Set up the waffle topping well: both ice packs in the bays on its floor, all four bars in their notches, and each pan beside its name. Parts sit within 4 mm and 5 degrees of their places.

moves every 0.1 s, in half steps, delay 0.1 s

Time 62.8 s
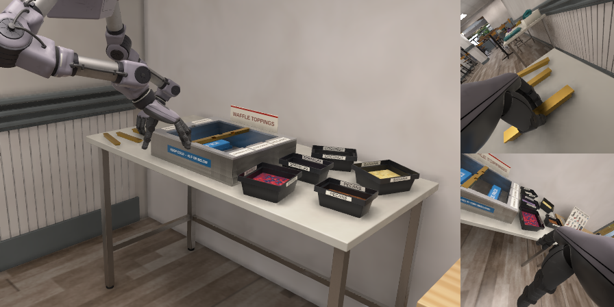C519 R458609576500600500595500531096t515488623i526605624m505606625r484606622l460602603e379534516 L408658780494600505570500571014t515467624i522438626m505439625r488441622l470443609e389560748

L500496500
L500486500
L499470501
L499448504501500499500
L500428503
L499414501
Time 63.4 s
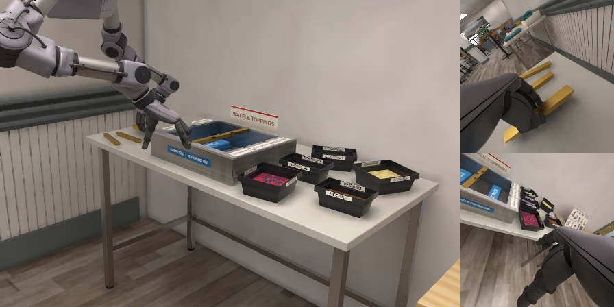C519 R458609576500600500595500531096t515488623i526605624m505606625r484606622l460602603e379534516 L408652780494600506570500571014t515467624i522438626m505439625r488441622l470444609e382557751

L500408500
L500414500
L500422500
L500442500
L500462500
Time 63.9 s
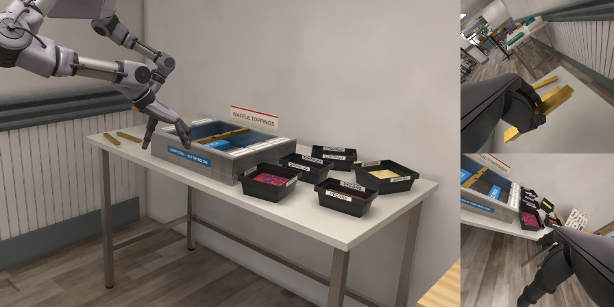C519 R458609576500600500595500531096t515488623i526605624m505606625r484606622l460602603e379534516 L408630780495600507570499571014t515467624i522438626m505439625r488441622l470444609e371535768

L501482499
hold
hold
L500500500499500501500
hold
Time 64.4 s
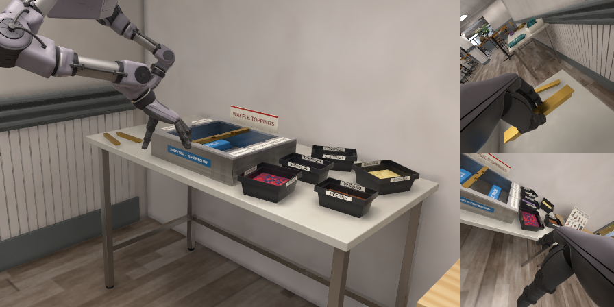C519 R458609576500600500595500531096t515488623i526605624m505606625r484606622l460602603e379534516 L408625780495600506570499571014t515467624i522438626m505439625r488441622l470444609e371527773

Lt503468486r501507497
B500499499
B503495492
B507487478
B512476462
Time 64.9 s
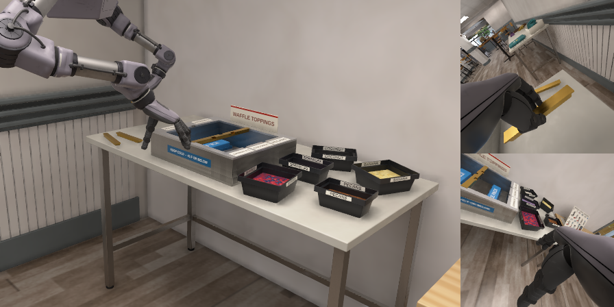C519 R458609576500600500595500530096t515488623i526605624m505606625r484606622l460602603e378534516 L409625779494600506571500571014t515467624i522438626m505439625r488441622l470444609e373528772

L503500497 B516466447
B520460436
B521456430
B522454427
B521454428
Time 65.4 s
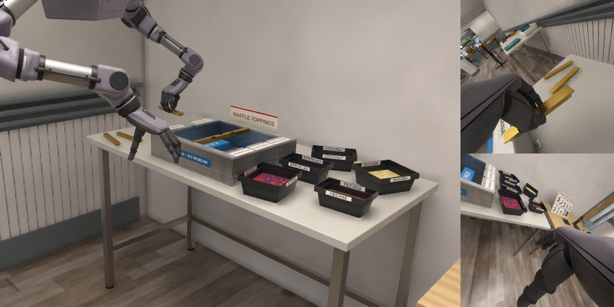C519 R453609546500600500599500511096t515488623i526605624m505606625r484606622l460602603e363534502 L444625755495600507583500556014t515468624i522438626m505439625r488441622l470444609e407528755

B519459435
B517465444
B514473455
B509482470
B504492486
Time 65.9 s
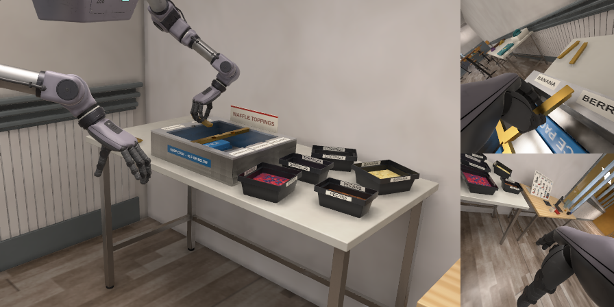C519 R439608512500600500599500488096t515488623i526605624m505606625r484606622l460602603e342534491 L478625718497600508593500536014t515468624i522438626m505439625r488441622l470444609e442528727

hold
hold
hold
hold
hold
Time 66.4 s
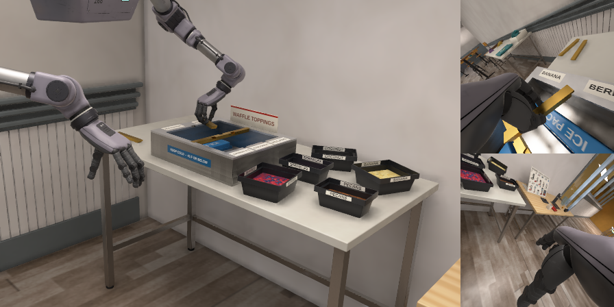C519 R437609510500600500599500486096t515488623i526605624m505606625r484606622l460602603e339534490 L481625715497600508594500534014t515468624i522438626m505439625r488441622l470444609e445528724

hold
L509498486500496500500
L519496469500492500500
L533494446500486500500
L543494430500482500500
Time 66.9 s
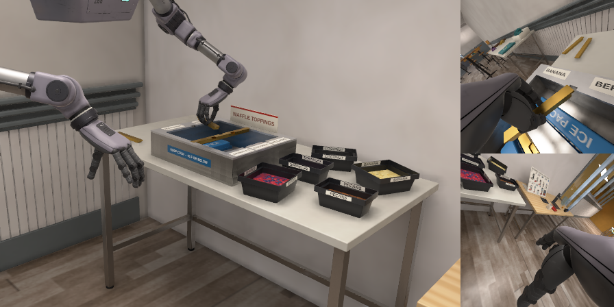C519 R437609510500600500599500486096t515488623i526605624m505606625r484606622l460602603e339534490 L484625710497600508593500537014t515468624i522438626m505439625r488441622l470444609e445530723

L550494418500478500500
L552494412500476500500
L553496413500476500500
L554502411500476500500
L546514421498480499500
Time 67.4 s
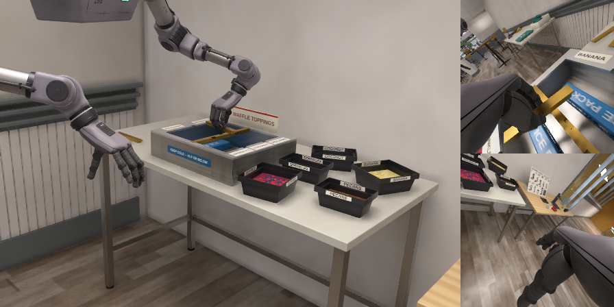C519 R437609510500600500599500486096t515488623i526605624m505606625r484606622l460602603e339534490 L497623689495600507583500556014t515468624i522438626m505439625r488441622l470444609e449545712

L537526437498484499500
L524532462500490500500t502468485m500509496
L509530486
L501518498
hold
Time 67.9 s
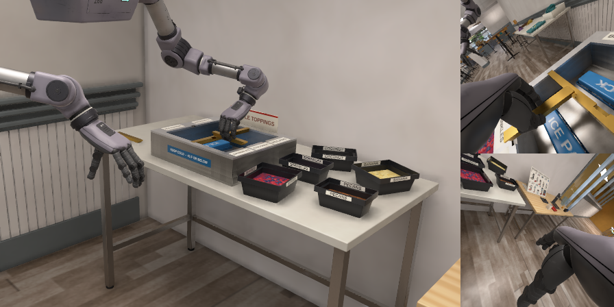C519 R437609510500600500599500486096t515488623i526605624m505606625r484606622l460602603e339534490 L504630677494600506577501564014t514468624i522439626m505439625r488441622l470444609e453557697

hold
hold
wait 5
L501500503
hold
hold
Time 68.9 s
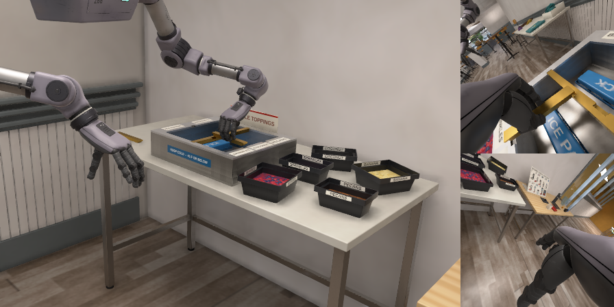C519 R437609510500600500599500486096t515488623i526605624m505606625r484606622l460602603e339534490 L504631677494600506577501563014t514468624i522439626m505439625r488441622l470444609e453558696

hold
L500500500500498500500
L499502502498494499500
L499506504498490499500
L499508504
L500510500
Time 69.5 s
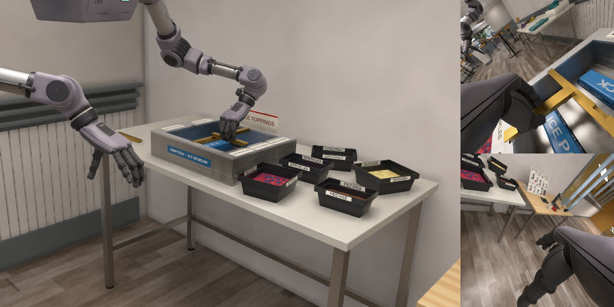C519 R437609510500600500599500486096t515488623i526605624m505606625r484606622l460602603e339534490 L504631678494600505574501567014t514468624i522439626m505439625r488441622l470444609e453557697

L501510498
L498510499
L500512500
L500512500
L500510500
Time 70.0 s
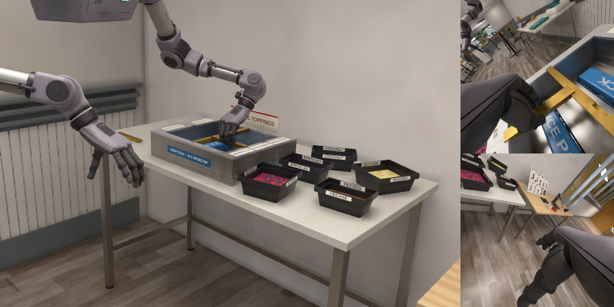C519 R437609510500600500599500486096t515488623i526605624m505606625r484606622l460602603e339534490 L504635678494600505574501567014t514468624i522439626m505439625r488441622l470444609e453558695

L499508502
hold
L500500500t504468486m500509497
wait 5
L499500502500498500500t503472489i499517494m500507497r500506497
L499502502t501488497i499507498m500503499r500503499
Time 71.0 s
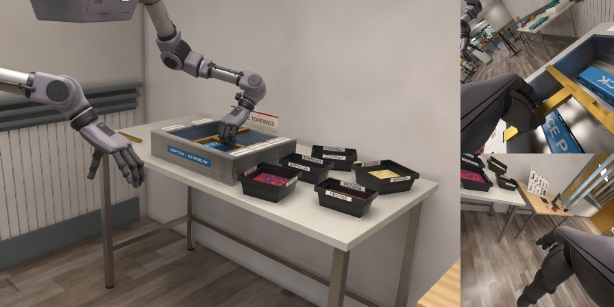C519 R437609510500600500599500486096t515488623i526605624m505606625r484606622l460602603e339534490 L503636678494600505574501567014t514468624i522439626m505439626r488441622l470444609e453559694

Lt500501500i500499500m500499500r500500501
Lr500499500l500499500
Li500499500m500499500
Lt500500499m500499500r500499499l500498500
Lt500502500i500498500m500498500r500498500l499497500
Lt500506500i501494500m500495500r499495500l499494500
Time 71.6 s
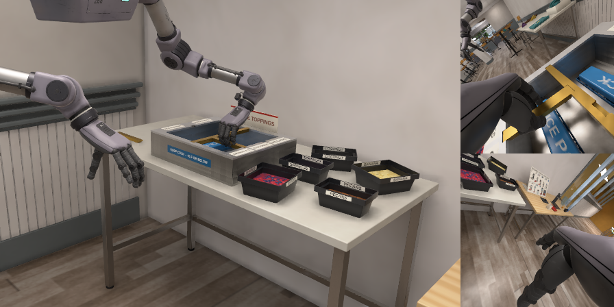C519 R437609510500600500599500486096t515488623i526605624m505606625r484606622l460602603e339534490 L503636678494600505574501568019t514470624i522436626m505437626r488439622l470443609e453559695

Lt501507500i501492499m500493499r499491500l498492500
Lt501505500i500496499r499493500l498492500
Lt500501500i500499500l498492500
L500498500t500501500i500499500r500498500l499494500
L500482500t500502500i500498500m500498500r500498500l499495500
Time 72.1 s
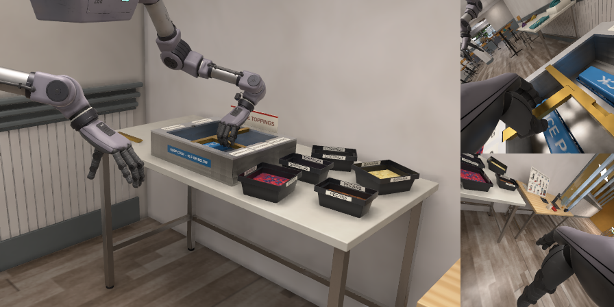C519 R437609510500600500599500486096t515488623i526605624m505606625r484606622l460602603e339534490 L503636678494600505574501568032t515477624i523430625m505430625r487430622l468432609e453559695

L500466500
L502458501
L500462500
L500476500
hold
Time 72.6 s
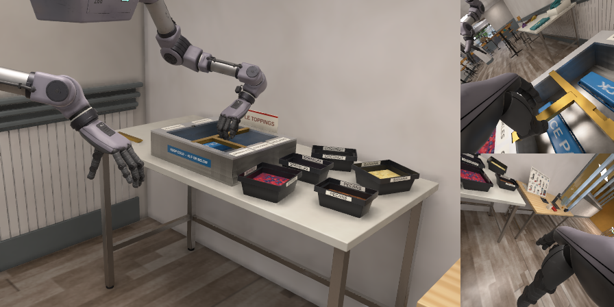C519 R437609510500600500599500486096t515488623i526605624m505606625r484606622l460602603e339534490 L504628678494600505574501568036t515479624i523428625m505428625r487428622l467427609e452555701

hold
hold
hold
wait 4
B498501501
B490504505
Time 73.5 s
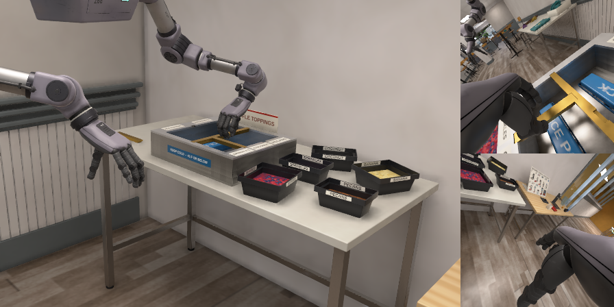C519 R437609510500600500599500486096t515488623i526605624m505606625r484606622l460602603e339534490 L504627678494600505574501568036t515479624i523428625m505428625r487428622l467427609e452554701

B480508512
B469513518
L497500503 B459516523
B450520528
B444522531
